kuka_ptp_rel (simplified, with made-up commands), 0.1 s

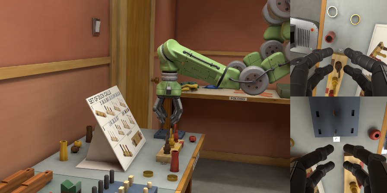R joints -1 2 43 56 136 127 -44, 534 -185 943, -1 2 -100, -100 1 1, 16, tips 18 -16 146, 18 17 147, -18 16 147, -18 -16 147. L joints 0 -19 61 71 119 149 -52, 461 199 1008, 0 0 -100, 99 17 0, 19, tips 19 17 146, 18 -18 147, -18 -18 146, -18 17 146. Torso joints 848. Base. Camera 205 1490 1301, 26 -95 -15, -96 -26 3

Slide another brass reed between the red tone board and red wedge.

R: PTP_REL {A1 2.07, A2 0.60, A3 -1.23, A4 -0.46, A5 1.17, A6 -1.98, A7 -0.88}
R: GRIP(16.7)
L: GRIP(19.2)
